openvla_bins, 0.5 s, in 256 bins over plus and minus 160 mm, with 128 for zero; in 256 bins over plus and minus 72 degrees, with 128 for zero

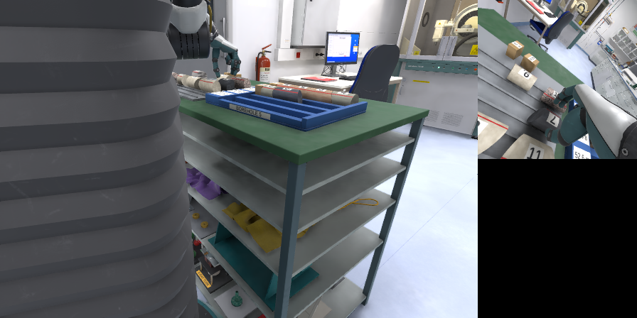R -50 -332 981, 6 89 45, 81 -31 50, 54, tips 15 13 124, 24 81 126, 6 82 126, -10 40 66, -21 39 60. Base. Camera 1060, 1 -91 -41

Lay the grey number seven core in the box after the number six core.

128 151 138 128 128 128 144 128 128 128 128 128 128 128 128 128 128 128 128 128 128 128 128 128 128
